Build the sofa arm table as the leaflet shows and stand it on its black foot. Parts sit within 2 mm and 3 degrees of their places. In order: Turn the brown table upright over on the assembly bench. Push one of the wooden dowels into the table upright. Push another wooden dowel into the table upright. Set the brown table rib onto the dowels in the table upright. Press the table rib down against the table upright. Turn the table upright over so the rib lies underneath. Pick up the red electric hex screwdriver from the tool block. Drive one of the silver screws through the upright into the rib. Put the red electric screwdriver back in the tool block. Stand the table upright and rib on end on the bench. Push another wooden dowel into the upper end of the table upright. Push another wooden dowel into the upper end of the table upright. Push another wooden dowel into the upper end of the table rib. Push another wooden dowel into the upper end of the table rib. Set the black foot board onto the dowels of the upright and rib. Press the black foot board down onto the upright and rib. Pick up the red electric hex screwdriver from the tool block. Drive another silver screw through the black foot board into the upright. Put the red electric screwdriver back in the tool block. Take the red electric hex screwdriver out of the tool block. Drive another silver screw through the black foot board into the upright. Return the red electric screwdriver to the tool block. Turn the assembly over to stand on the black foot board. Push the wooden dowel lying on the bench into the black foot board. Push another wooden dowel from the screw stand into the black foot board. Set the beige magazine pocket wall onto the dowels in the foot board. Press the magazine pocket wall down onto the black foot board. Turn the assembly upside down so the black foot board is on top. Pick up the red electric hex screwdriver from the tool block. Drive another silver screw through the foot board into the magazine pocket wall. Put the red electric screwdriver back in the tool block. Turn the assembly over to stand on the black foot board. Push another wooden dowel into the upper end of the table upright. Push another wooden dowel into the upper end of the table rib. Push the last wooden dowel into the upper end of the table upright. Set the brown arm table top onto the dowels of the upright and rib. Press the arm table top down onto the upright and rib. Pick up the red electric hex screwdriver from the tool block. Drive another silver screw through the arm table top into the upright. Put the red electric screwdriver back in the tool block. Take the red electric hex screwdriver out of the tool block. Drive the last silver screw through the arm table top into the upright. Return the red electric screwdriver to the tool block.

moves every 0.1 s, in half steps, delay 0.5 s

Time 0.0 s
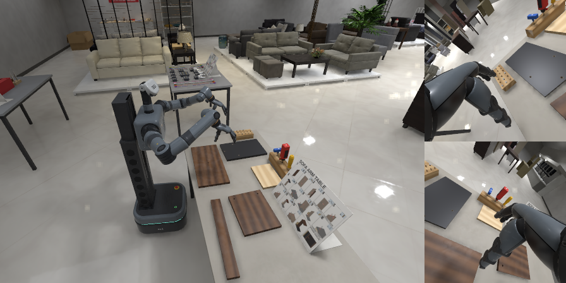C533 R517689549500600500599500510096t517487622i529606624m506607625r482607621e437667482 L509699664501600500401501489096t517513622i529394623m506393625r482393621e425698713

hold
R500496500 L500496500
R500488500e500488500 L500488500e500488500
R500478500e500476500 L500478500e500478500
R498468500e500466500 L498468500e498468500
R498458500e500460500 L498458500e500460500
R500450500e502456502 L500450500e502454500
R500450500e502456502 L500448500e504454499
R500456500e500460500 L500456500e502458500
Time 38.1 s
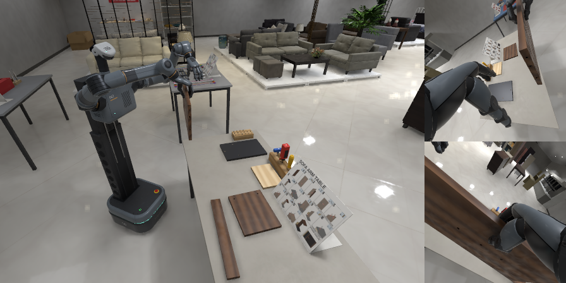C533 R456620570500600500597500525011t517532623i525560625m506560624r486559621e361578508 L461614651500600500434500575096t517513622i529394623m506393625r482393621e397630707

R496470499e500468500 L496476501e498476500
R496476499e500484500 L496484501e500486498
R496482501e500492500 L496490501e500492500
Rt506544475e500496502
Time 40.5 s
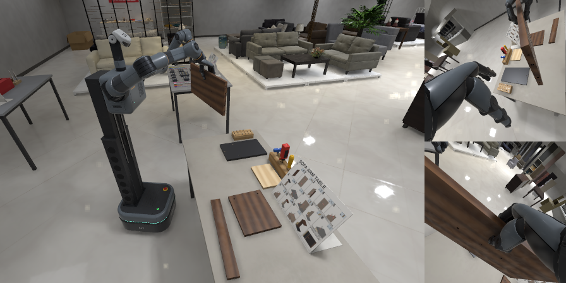C533 R487607611500600500584500554011t516532623i525560625m506560624r486560621e416565521 L466601690500600499414500551096t517513622i529394623m506393625r482393621e386618721

L494498501 B500499543
R495488497 B500499548
B500499553
B500499558
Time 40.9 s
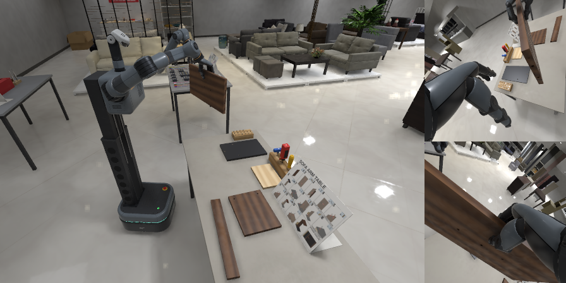C533 R485607618500600500581500559011t516532623i525560625m506560624r486559621e421565526 L459601696500600500411500545096t517513622i529394623m506393625r482393621e377617724

L494498504 B500499562
B500499567
B499499572
B499499575
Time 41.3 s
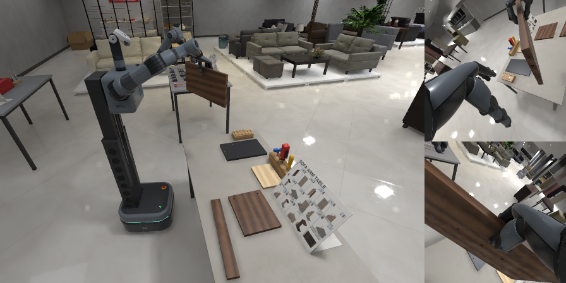C533 R481607639500600500572500569011t516532623i525560625m506560624r486559621e431565539 L445601712500600500405500533096t517513622i529394623m506393625r482393621e358618728

R492490498 B500499577
B500499580
B500499582
L496500499 B500499583
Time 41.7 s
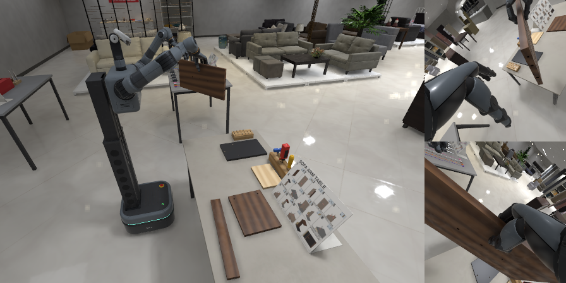C533 R471607666500600500557500582011t516532623i525560625m506560624r486559621e441565559 L421601730500600500401500514096t517513622i529394623m506393625r482393621e332618729

B500499585
B500499586
B500499584
B500499584
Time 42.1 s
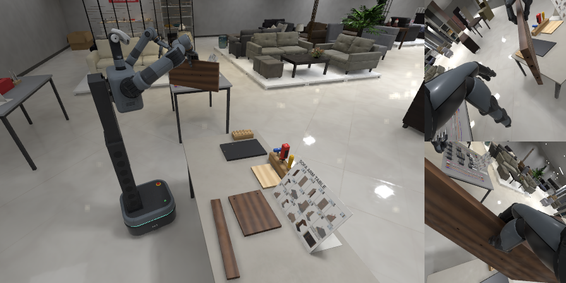C533 R453607691500600500539500592011t516532623i525560625m506560624r486559621e446565577 L392601744500600500400500493096t517513622i529394623m506393625r482393621e309618726

B501499583
B501499582
B500499579
B500499576
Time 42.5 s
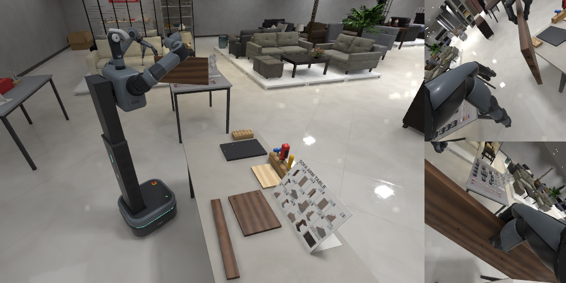C533 R426607717500600500514500599011t516532623i525560625m506560624r486559621e448565605 L353601752500600500405500468096t517513622i529394623m506393625r482393621e277618713

B501499573
B501499569
B500499566
R504490496 L504496496 B500499562
